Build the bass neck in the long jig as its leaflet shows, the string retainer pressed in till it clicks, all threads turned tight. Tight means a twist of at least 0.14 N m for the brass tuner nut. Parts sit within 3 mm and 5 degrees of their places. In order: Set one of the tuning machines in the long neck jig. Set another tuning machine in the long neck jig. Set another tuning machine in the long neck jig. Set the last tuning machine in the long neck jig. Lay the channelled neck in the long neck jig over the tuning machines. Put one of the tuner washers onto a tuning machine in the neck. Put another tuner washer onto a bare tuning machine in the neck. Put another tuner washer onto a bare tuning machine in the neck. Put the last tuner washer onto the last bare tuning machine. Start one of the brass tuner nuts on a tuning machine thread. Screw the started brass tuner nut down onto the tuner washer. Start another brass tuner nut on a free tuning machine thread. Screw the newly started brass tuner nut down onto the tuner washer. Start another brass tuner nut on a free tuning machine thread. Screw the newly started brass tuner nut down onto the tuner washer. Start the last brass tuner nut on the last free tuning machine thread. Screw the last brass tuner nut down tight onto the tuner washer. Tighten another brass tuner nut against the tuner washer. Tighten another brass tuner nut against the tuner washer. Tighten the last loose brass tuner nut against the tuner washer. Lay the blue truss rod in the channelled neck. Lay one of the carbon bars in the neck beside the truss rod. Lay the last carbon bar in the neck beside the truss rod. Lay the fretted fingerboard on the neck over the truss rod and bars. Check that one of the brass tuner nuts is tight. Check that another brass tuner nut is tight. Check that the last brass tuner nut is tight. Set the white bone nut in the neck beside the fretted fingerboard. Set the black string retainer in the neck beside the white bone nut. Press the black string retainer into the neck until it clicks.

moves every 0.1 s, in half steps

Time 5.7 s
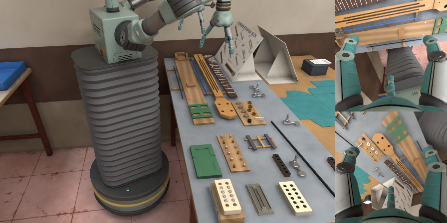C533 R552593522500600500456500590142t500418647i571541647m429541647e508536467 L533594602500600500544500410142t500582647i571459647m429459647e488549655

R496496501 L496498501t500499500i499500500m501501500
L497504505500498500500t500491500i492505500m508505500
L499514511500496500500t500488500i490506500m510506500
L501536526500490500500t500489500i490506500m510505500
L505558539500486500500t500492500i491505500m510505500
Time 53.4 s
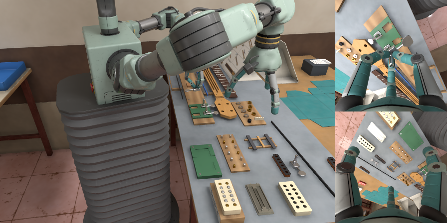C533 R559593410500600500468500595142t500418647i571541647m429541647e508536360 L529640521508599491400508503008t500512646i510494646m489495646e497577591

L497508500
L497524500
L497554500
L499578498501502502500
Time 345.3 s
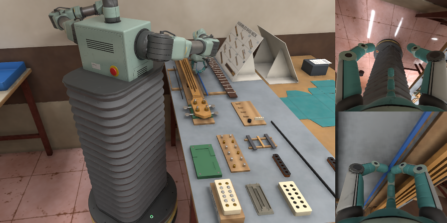C533 R541673628495600500400495492005t500484633i507504633m493504633e546606558 L409630642501600500568499573080t500548647i542476646m459476646e342583623

Rt500511493i488493489m512493489
Rt500511493i487492488m513492488
Rt500511493i486492488m514492488
hold
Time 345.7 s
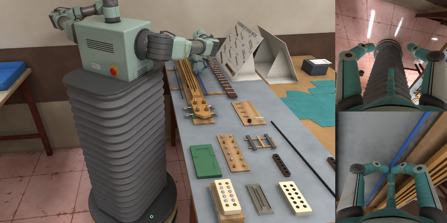C533 R541673628495600500400495492004t500486633i507504633m493504633e546606558 L409630642501600500568499573080t500548647i542476646m459476646e342583623

hold
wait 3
R500490497
R500480497
R495460497
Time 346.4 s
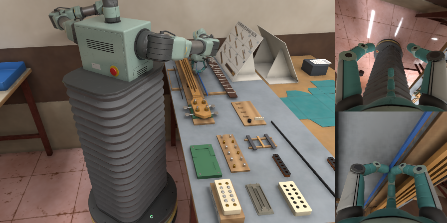C533 R541672628495600500400495492002t500486633i506504632m495504632e546606558 L409630642501600500568499573080t500548647i542476646m459476646e342583623

R486444496500500497500
R462430493502500493500
R437428492505500488500
R415442492505500485500
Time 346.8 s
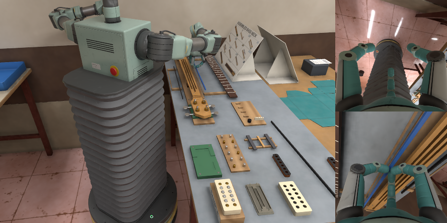C533 R536662628499600501400499492002t500486633i506504632m495504632e548600557 L409630642501600500568499573080t500548647i542476646m459476646e342583623

R410464492507500483500
R432492493
R461510495502500493500
R489514496
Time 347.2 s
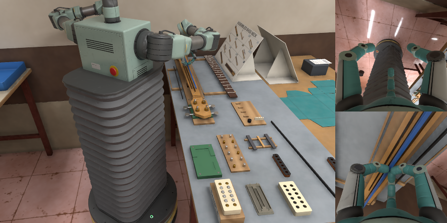C533 R524659627506600504401506492002t500486633i506504632m495504632e546599559 L409630642501600500568499573080t500548647i542476646m459476646e342583623

hold
Rt500511492
hold
hold
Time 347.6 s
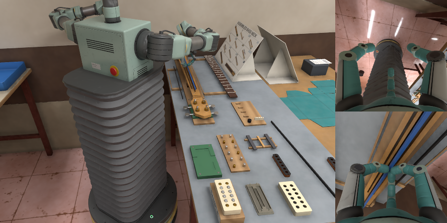C533 R523661627507600503401507492002t500486633i506504632m495504632e546599560 L409630642501600500568500573080t500548647i542476646m459476646e342583623

R499504496500500497500
R498510494500500494500
R498514494502500493500
R499512496
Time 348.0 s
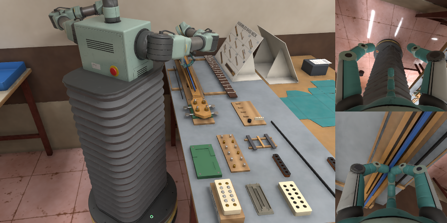C533 R523662627509600503401509492002t500486633i506504632m495504632e545600560 L409630642501600500568499573080t500548647i542476646m459476646e342583623

R503508497
hold
R502500496
R499498496
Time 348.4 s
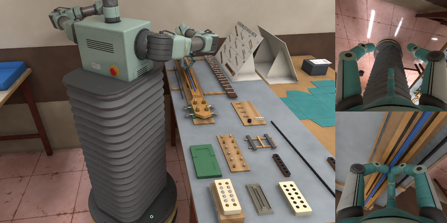C533 R523664627510599504401510492002t500486633i506504632m495504632e545601560 L409630642501600500568499573080t500548647i542476646m459476646e342583623

R496498495498500504500
R497498497499500508500
R499500496499500514500
R503502495500500516500
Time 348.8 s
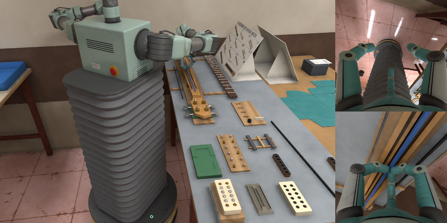C533 R523664627507600503401508492002t500486633i506504632m495504632e546602559 L409630642501600500568499573080t500548647i542476646m459476646e342583623

R506502492499500517500
R506500492499500514500
R503500495498500510500
R500504494
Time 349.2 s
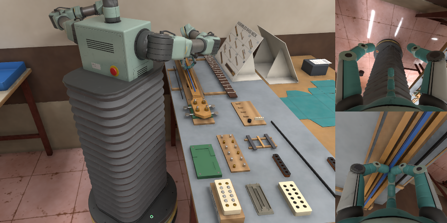C533 R523665627498600503400498492002t500486633i506504632m495504632e547604557 L409630642501600500568499573080t500548647i542476646m459476646e342583623

hold
hold
hold
R500498494499500498500t500509495i490494492m509494492
Rt500503498i496498497m503498497
